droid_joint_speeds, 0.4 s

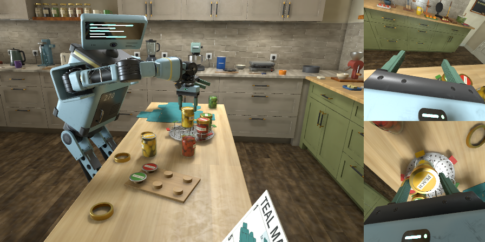R joints 130 6 -101 65 106 -88 150, 579 -15 179, 1 -1 -100, -100 4 -1, 72. L joints 108 65 -83 130 14 -67 -99, 589 279 251, 96 1 -26, 1 -100 0, 94. Torso joints 406. Base. Camera 1028 -1244 553, -35 88 -32, 93 37 1

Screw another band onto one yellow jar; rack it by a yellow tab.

[-0.15, 0.01, -0.14, 0.08, -0.09, 0.22, 0.05, 0.48, 0.02, 0.01, 0.00, 0.00, 0.01, 0.00, 0.00, 0.15, -0.004, 0.000, 0.000, 0.000]
